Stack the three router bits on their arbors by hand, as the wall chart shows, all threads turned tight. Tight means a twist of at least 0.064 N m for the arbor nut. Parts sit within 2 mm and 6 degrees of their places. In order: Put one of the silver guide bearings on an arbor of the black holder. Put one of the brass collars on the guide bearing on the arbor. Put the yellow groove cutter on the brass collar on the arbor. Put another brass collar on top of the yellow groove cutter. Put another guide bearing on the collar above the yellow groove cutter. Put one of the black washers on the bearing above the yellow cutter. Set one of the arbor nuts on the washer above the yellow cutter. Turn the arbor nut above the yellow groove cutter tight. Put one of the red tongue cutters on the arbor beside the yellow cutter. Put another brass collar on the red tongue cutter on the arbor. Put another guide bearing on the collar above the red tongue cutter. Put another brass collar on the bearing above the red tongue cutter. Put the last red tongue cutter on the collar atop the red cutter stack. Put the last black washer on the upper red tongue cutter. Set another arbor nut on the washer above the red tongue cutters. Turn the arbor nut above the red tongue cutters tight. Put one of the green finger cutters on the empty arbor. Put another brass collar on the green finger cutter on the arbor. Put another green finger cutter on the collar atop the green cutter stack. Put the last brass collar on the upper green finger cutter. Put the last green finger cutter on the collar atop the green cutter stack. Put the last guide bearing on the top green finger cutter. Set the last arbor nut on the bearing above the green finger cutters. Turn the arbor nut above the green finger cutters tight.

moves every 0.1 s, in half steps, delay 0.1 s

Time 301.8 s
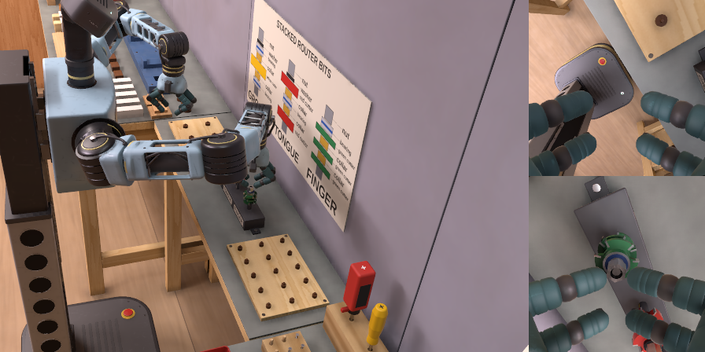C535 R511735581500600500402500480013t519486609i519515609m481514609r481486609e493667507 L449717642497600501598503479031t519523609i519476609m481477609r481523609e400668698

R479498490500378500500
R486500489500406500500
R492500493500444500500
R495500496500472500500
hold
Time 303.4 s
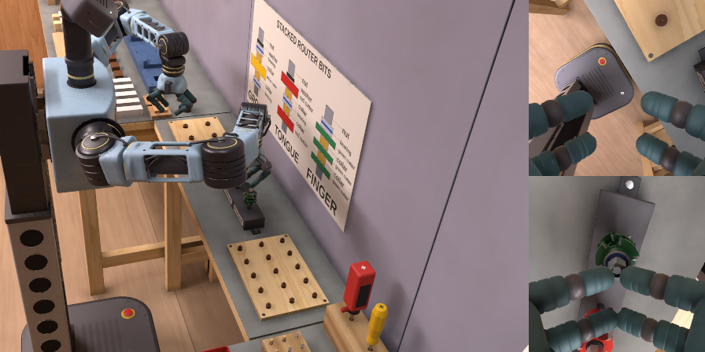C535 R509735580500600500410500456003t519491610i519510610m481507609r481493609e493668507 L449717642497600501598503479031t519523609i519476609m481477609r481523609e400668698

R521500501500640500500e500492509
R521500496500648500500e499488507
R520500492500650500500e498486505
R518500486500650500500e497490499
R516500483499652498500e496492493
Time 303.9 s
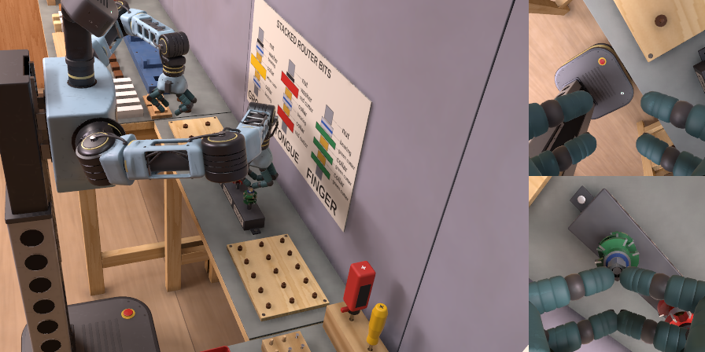C535 R514735580500600500418500558003t519491610i519510610m481506607r481494608e493666508 L449717642497600501598503479031t519523609i519476609m481477609r481523609e400668698

R511500478499652498500e495492487
R506500477499652498500e495490487
R501500475502652499500e494486483
R496500475502650499500e493488481
R490500476500650500500e492486484
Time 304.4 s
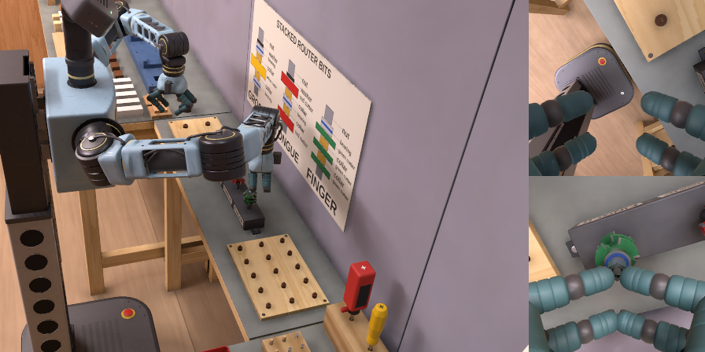C535 R516735575500600500517500599003t519491610i519510610m481506607r481494608e492663504 L449717642497600501598503479031t519523609i519476609m481477609r481523609e400668698

R486500478500652500500e492486484
R482500482500652500500e492482488
R477500487500652500500e493482490
R476500492500652500500e494482496
R475500495500652500500e494480501
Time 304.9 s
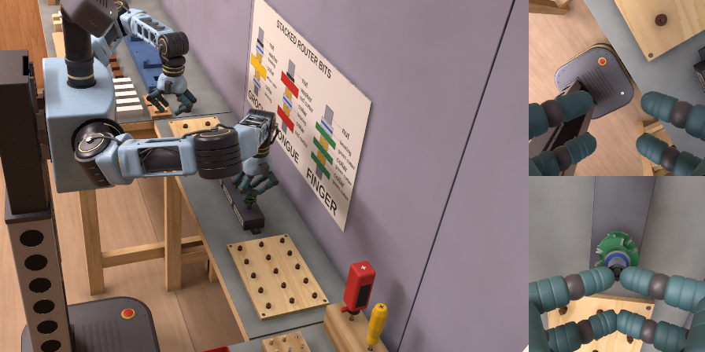C535 R513735571500600500596500528003t519491610i519510610m481506607r481494608e490659501 L449717642497600501598503479031t519523609i519476609m481477609r481523609e400668698

R474500502500652500500t500506496i500491493e495480507
R476500506500650500500e496480513
R479500511501650502500e497480520
R480500515501646502500e496478522
R487500514500622500500e498482521
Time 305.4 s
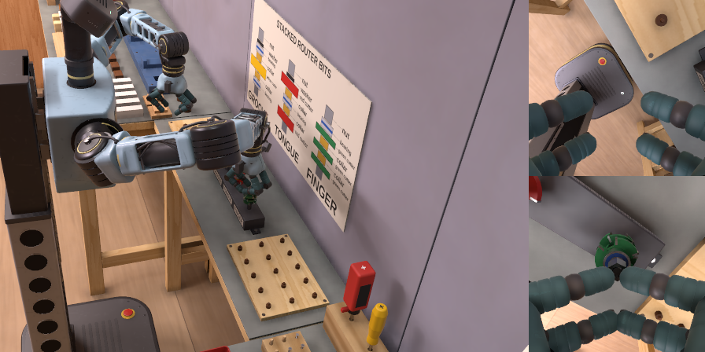C535 R508735573500600500568500426003t519491610i519510610m481506607r481494608e488655503 L449717642497600501598503479031t519523609i519476609m481477609r481523609e400668698

R492500511500590500500e498486519
R495500507500552500500
hold
hold
R499500498
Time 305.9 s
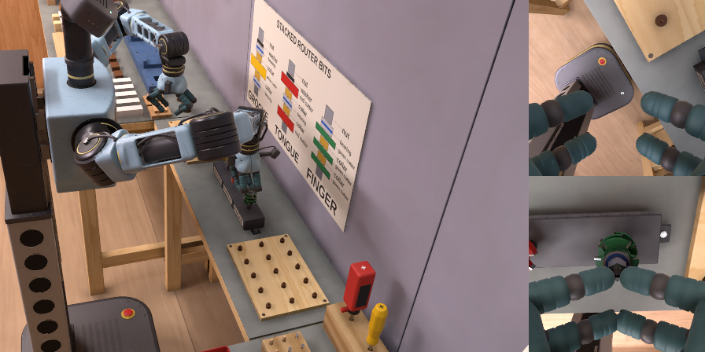C535 R507735575500600500532500405003t519491610i519510609m481506607r481494608e488652506 L449717642497600501598503479031t519523609i519476609m481477609r481523609e400668698

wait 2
R499500498500496500500t500503498i500495497m500497498r500503498
R499500498500492500500t500500501i500501500m500501500r500501500
R500500496500478500500t500498500i500502500m500502500r500498500
R503500492500458500500t500495500i500505500m500504500r500496500
R507500487500420500500t500493500m500506500r500493500
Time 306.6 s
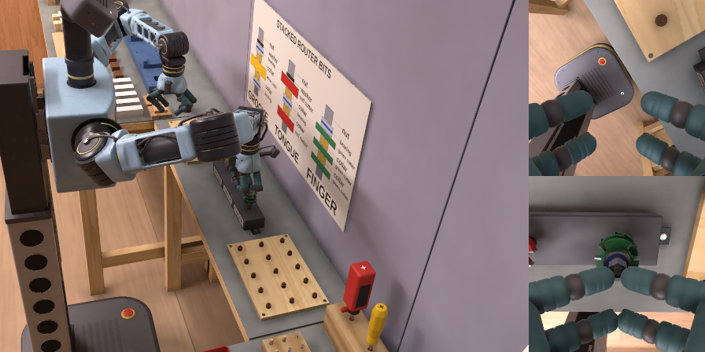C535 R507735574500600500543500410006t519489610i519512610m481508608r481493608e488653505 L449717642497600501598503479031t519523609i519476609m481477609r481523609e400668698

R510500484500386500500t500496500m500506501r500494501e503518485
R514500484500362500500r500495501e503520485
R518498486500354500500e505522488
R520498492500352500500e508524494
R522498495500352500500e508522498
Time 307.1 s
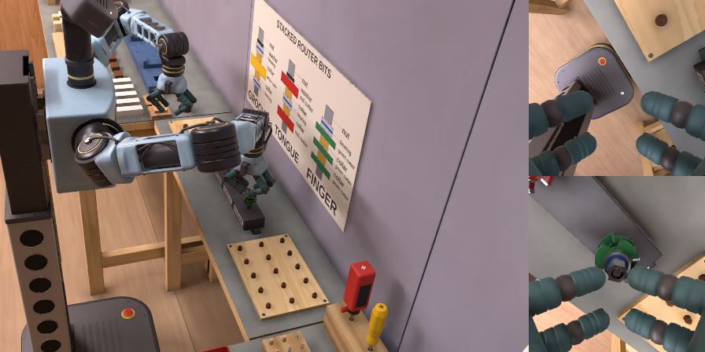C535 R511735572500600500598500482014t519485610i519515610m481514609r481486609e489658501 L449717642497600501598503479031t519523609i519476609m481477609r481523609e400668698

R521500502500350500500e509522504
R522500507500350500500e509520509
R517500511500350500500e510520515
R514500515499352498500e509516518
R510500520501352497500e509518518
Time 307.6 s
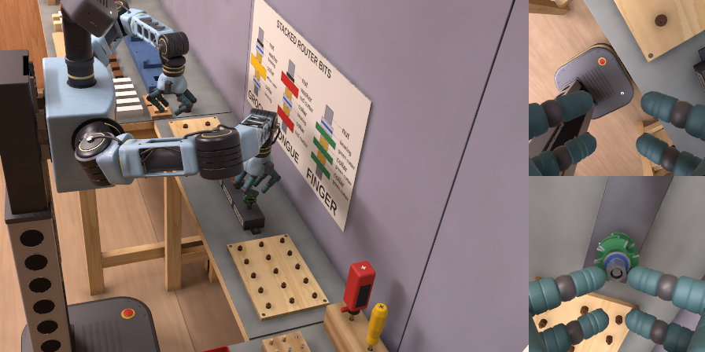C535 R515736573500600500560500580014t519485610i519515610m481514609r481486609e491662503 L449717642497600501598503479031t519523609i519476609m481477609r481523609e400668698

R505498522500352500500e508514520
R500498522500350500500e508516520
R496498522500350500500e507514519
R490500521500352500500e506512517
R485500519500352500500e506512515
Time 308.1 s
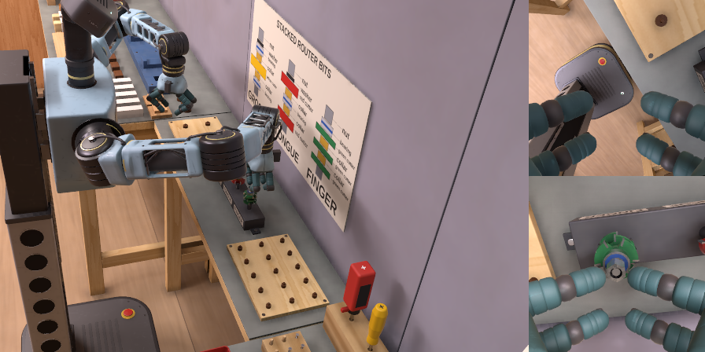C535 R516735578500600500456500590014t519485610i519515610m481514609r481486609e492665507 L449717642497600501598503479031t519523609i519476609m481477609r481523609e400668698

R480500515500352500500e505512509
R479498511502350499500e504514503
R476500506500350500500e502510499
R476500501500350500500e502510499
R476500497500352500500e500508491
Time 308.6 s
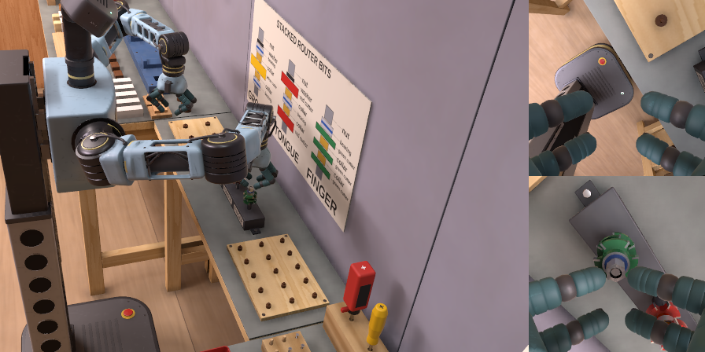C535 R511736581500600500400500501014t519485610i519515610m481514609r481486609e493667508 L449717642497600501598503479031t519523609i519476609m481477609r481523609e400668698

R476498492500356500500e500508491
R481498489500378500500e499508485
R486498489500406500500e499506489
R492500493500444500500
hold
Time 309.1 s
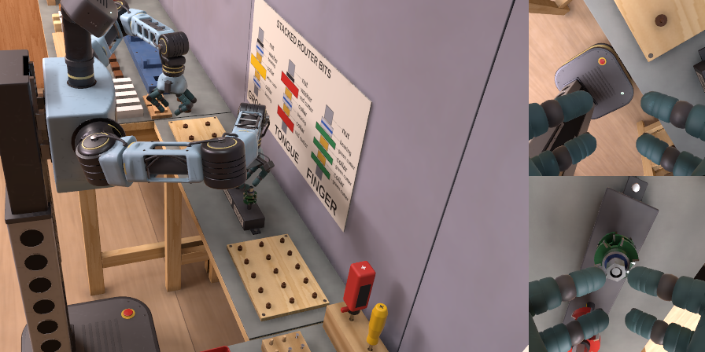C535 R508736579500600500432500426014t519485610i519515610m481514609r481486609e493668505 L449717642497600501598503479031t519523609i519476609m481477609r481523609e400668698

R499498498500492500500
R499498498
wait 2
Rt500506499i500494499m500495500r500505500
R497500499500502500500
R497500499500506500500r500505500
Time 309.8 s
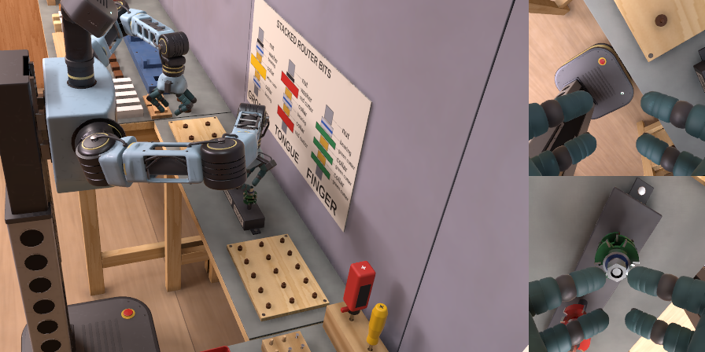C535 R508735579500600500435500424009t519488609i519513609m481512609r481488609e493668505 L449717642497600501598503479031t519523609i519476609m481477609r481523609e400668698

R500500500500514500500t500505500i500495500m500495500r500505500
R501498502500526500500t500500501i500495500m500495500r500505500
R504500503500544500500i500501500r500505500
R507502505502572499500t500502498i500497498m500499499r500501499
R513502507502598499500t500505496i500495495m500497496r500503496e501494511
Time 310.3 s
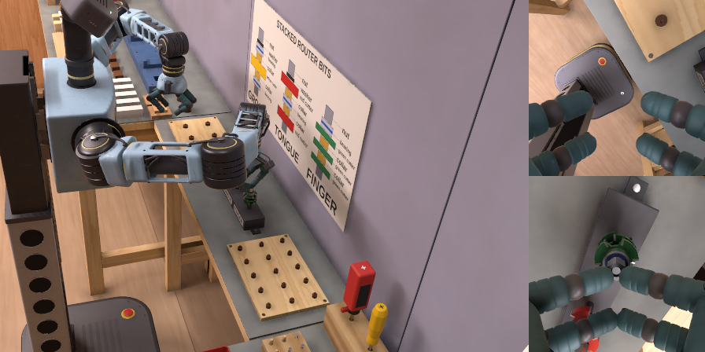C535 R508735580500600500422500437003t519490610i519509610m481507609r481494610e493668506 L449717642497600501598503479031t519523609i519476609m481477609r481523609e400668698

R516500505500620500500t500506495i500492494m500494494r500506494e500488513
R519500502500630500500e500488513
R521500496500636500500t500506496i500491494e500492509
R519500493502638499500e499494503
R519500488502638499500e498494496
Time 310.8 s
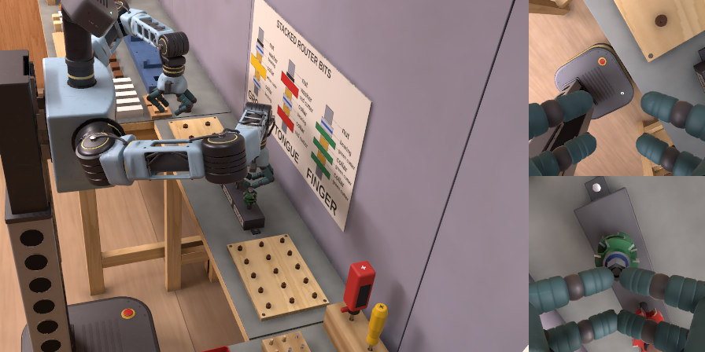C535 R512736581500600500402500522003t519490609i519510609m481506607r481494607e493666508 L449717642497600501598503479031t519523609i519476609m481477609r481523609e400668698

R517500485500638500500e498494496
R513500482500638500500e496490493
R510500479500638500500
R504500478500638500500
R501500475499638498500
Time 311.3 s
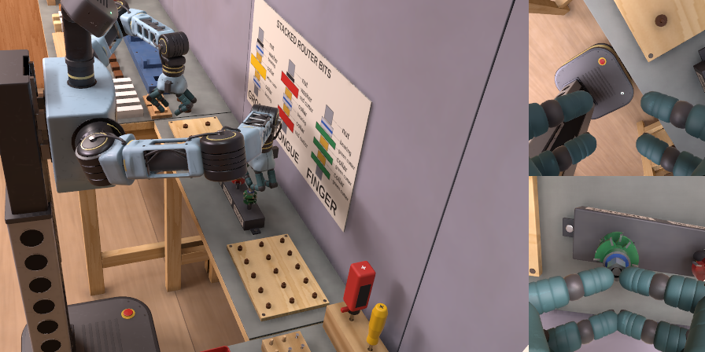C535 R516736578500600500468500595003t519490609i519510609m481506607r481494607e492665506 L449717642497600501598503479031t519523609i519476609m481477609r481523609e400668698

R494500476499638498500e494486488
R491500478500638500500e493484486
R487500480500636500500e491480487
R484500481500636500500
R481500485500638500500
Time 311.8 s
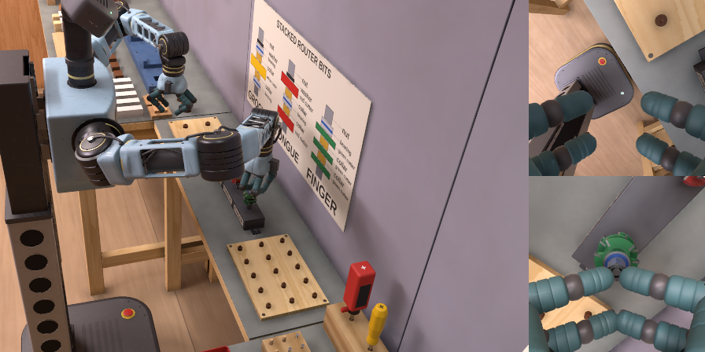C535 R515736573500600500564500577003t519490609i519510609m481506607r481494607e491661502 L449717642497600501598503479031t519523609i519476609m481477609r481523609e400668698

R478500489500638500500e494486492
R477500494500638500500e495484498
R476500497500638500500e495480503
R477500503500638500500e495480507
R477500507500638500500e496480513
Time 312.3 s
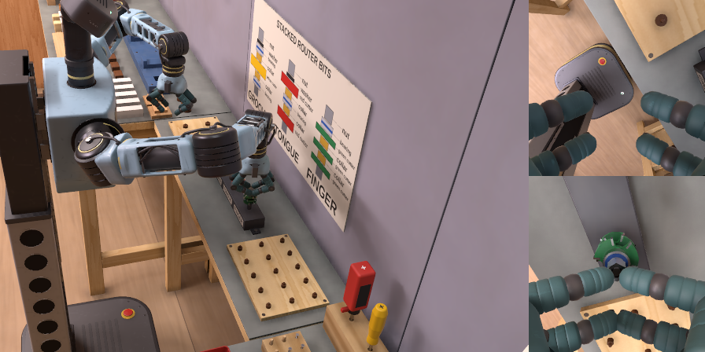C535 R511736571500600500599500486003t519490609i519510609m481506607r481494607e489658501 L449717642497600501598503479031t519523609i519476609m481477609r481523609e400668698

R479500511500638500500e496478518
R482500514501634502500e498480521
R487500514501612502500
R492500511500584500500
R494500505500548500500
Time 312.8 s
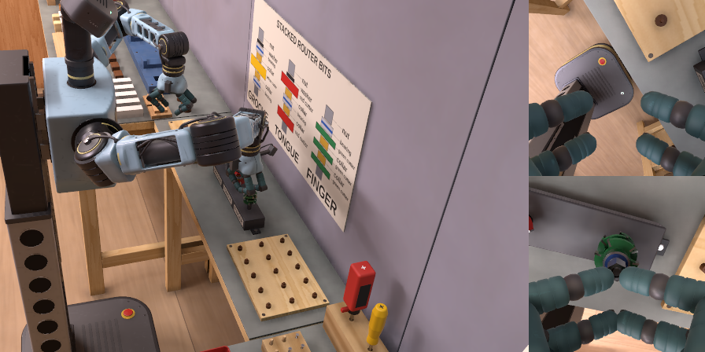C535 R507736574500600500546500411003t519490609i519510609m481506607r481494607e488654505 L449717642497600501598503479031t519523609i519476609m481477609r481523609e400668698

R496500502500522500500
hold
hold
R497500499500500500500
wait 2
R499500498500498500500t500503498i500495497m500497498r500503498
R499500498500492500500t500499500i500499500m500501500r500501500
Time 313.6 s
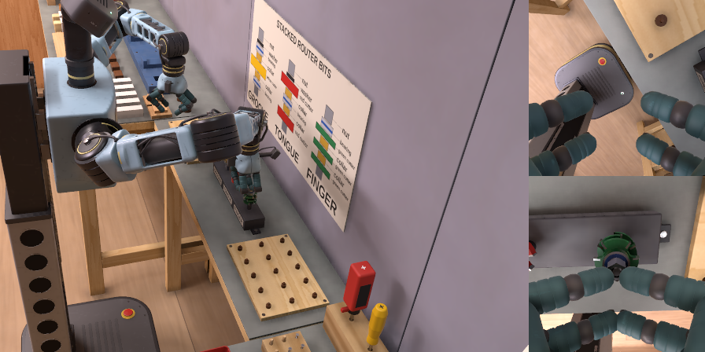C535 R507736575500600500532500405003t519490609i519510609m481506607r481494607e488653505 L449717642497600501598503479031t519523609i519476609m481477609r481523609e400668698

R500500496500478500500t500498500i500502500m500502500r500498500
R501500493500458500500t500495500i500505500m500504500r500496500
R505500488500420500500i500506500m500504500r500495500e503512487
R510500484500386500500i500504500m500505500r500494500e502516483
R516500483500362500500m500504501e502518483
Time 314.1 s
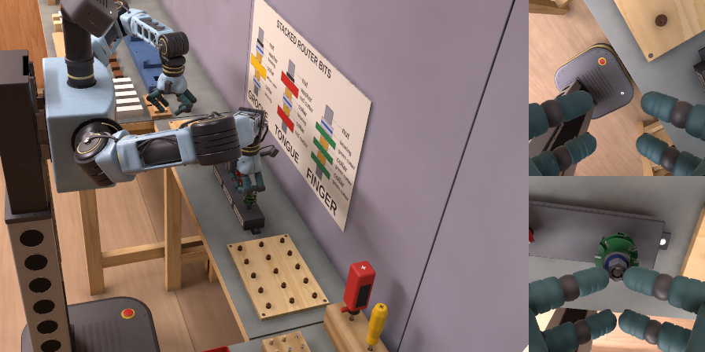C535 R508736573500600500560500420012t519486609i519514609m481510608r481490608e489655503 L449717642497600501598503479031t519523609i519476609m481477609r481523609e400668698

R520500485500354500500m500503501r500496501
R520498492500352500500m500502501
R521498498500352500500e508524498
R521500502500350500500e509522504
R520500508500350500500e509520509
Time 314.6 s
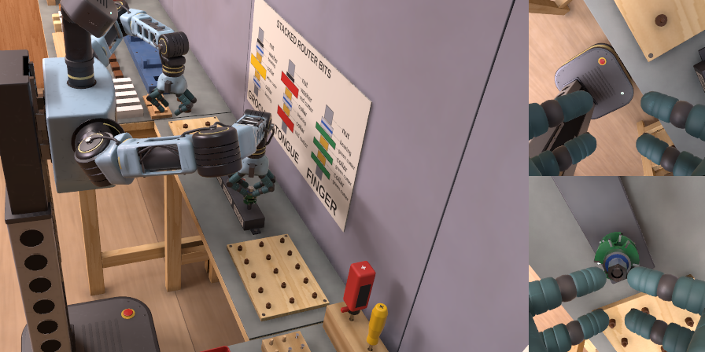C535 R512736571500600500599500515013t519485609i519515609m481514609r481486609e490660501 L449717642497600501598503479031t519523609i519476609m481477609r481523609e400668698

R517500511500350500500e509518513
R514498515500350500500e508516516
R512498519502352499500e508516516
R507498521502352499500e508514520
R500500522500352500500e508514520
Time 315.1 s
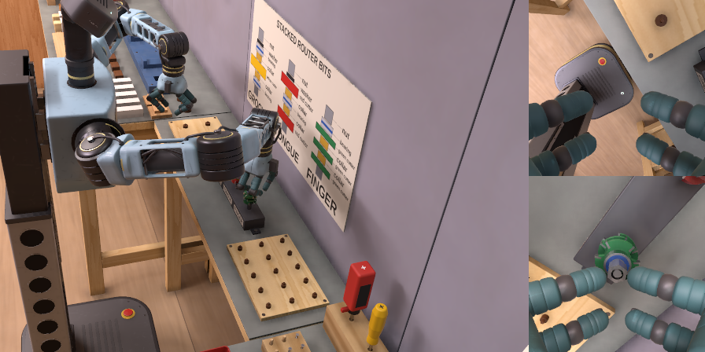C535 R516736575500600500531500595013t519485609i519515609m481514609r481486609e492664504 L449717642497600501598503479031t519523609i519476609m481477609r481523609e400668698

R496500522499350498500e508514520
R490500521500350500500e506512517
R485500519500350500500e505512513
R480498515500350500500e504512507
R479498511502352499500e503510505
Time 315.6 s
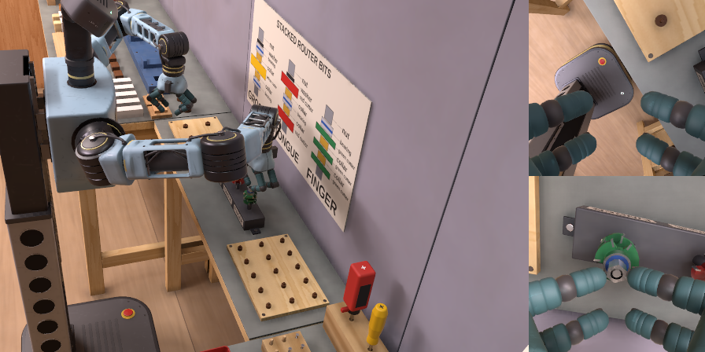C535 R515736579500600500429500570013t519485609i519515609m481514609r481486609e493666508 L449717642497600501598503479031t519523609i519476609m481477609r481523609e400668698

R476498506500352500500e502508499
R476500501500352500500e501508497
R476500497500350500500e501510493
R476500492500354500500e500512487
R481498489500376500500e499508485
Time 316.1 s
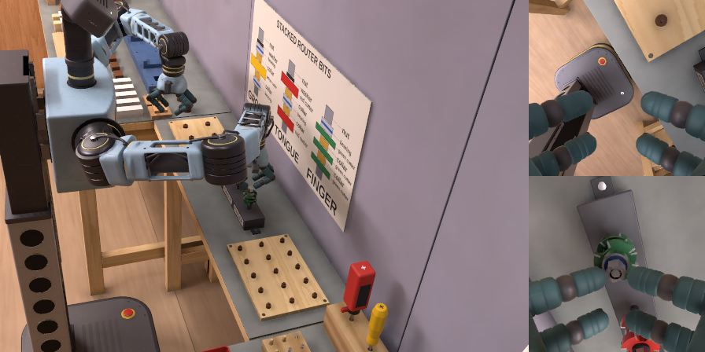C535 R510736580500600500405500468013t519485609i519515609m481514609r481486609e493668506 L449717642497600501598503479031t519523609i519476609m481477609r481523609e400668698

R486500489500406500500e499504489
R492498493500444500500
hold
hold
hold
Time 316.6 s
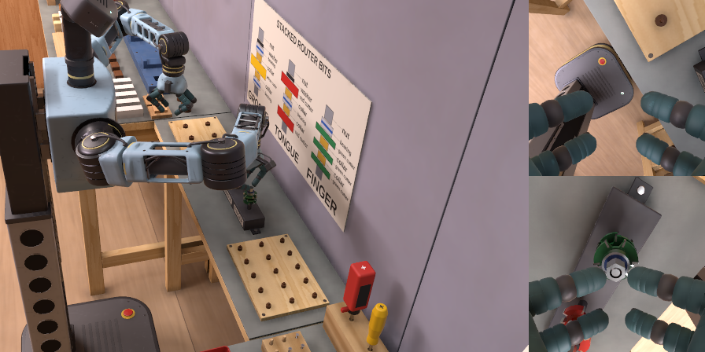C535 R508736579500600500435500424013t519485609i519515609m481514609r481486609e493668505 L449717642497600501598503479031t519523609i519476609m481477609r481523609e400668698

hold
Rt500505500i500495500m500495501r500505501
R499500498500502500500
R500500500500506500500t500505500i500495500m500495500r500505500
R500500500500512500500t500505500i500495500m500495500r500505500
R501500502500526500500t500505500i500495500m500495500r500506500
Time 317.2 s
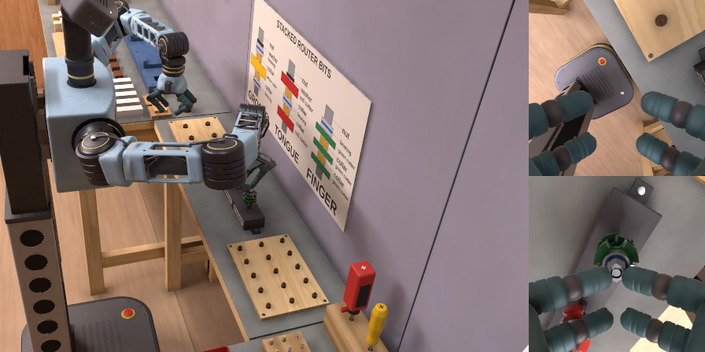C535 R508736579500600500434500425004t519490609i519510609m481509609r481490609e493668505 L449717642497600501598503479031t519523609i519476609m481477609r481523609e400668698

R504500503500544500500t500501499i500499499m500499499r500501499
R507502505500572500500t500502497i500496496m500498497r500502497
R512502505502598499500t500504495i500493494m500495495r500504495e501496511
R515500503502620499500t500506495i500491493m500493494r500507494e500492509
R519500502502632499500t500506496i500492494m500494496r500506496e499490507
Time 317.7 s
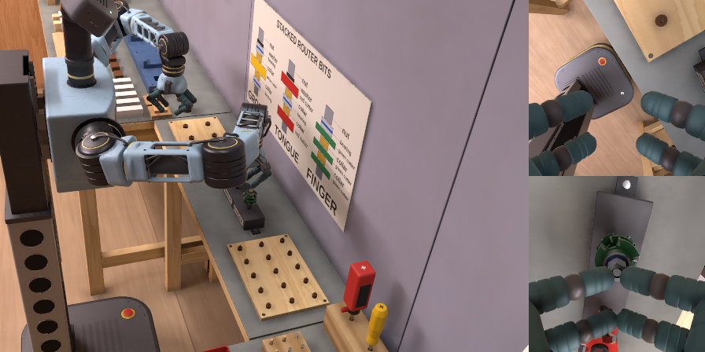C535 R510736580500600500407500463003t519491609i519510609m481506607r481494608e493668507 L449717642497600501598503479031t519523609i519476609m481477609r481523609e400668698

R519500497500636500500e500492509
R519500493500638500500e499494503
R517500489500638500500e499494503
R515500486500638500500e497492495
R513500482500638500500e496492493
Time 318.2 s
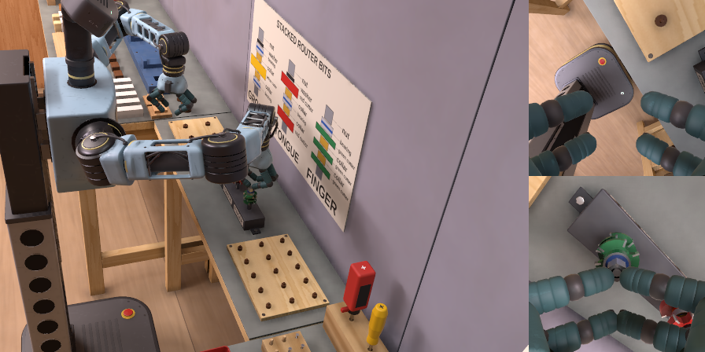C535 R514736580500600500419500559003t519491609i519510609m481506607r481494607e493666508 L449717642497600501598503479031t519523609i519476609m481477609r481523609e400668698

R510500479500638500500e495492487
R504500478500638500500e495490487
R502500477499638498500e494488485
R494500476499638498500e494490485
R491500478499638498500e493486486
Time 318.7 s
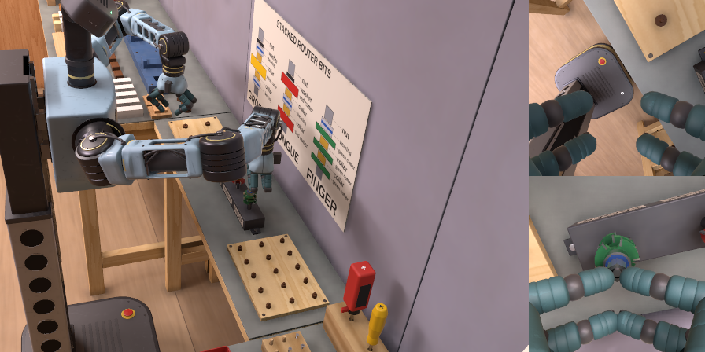C535 R516736576500600500508500600003t519491609i519510609m481506607r481494607e492664504 L449717642497600501598503479031t519523609i519476609m481477609r481523609e400668698

R487500480500638500500e493486486
R484500481500638500500e493488486
R481500485500638500500e493486490
R478500489500638500500e493486490
R477500494500638500500e494482496
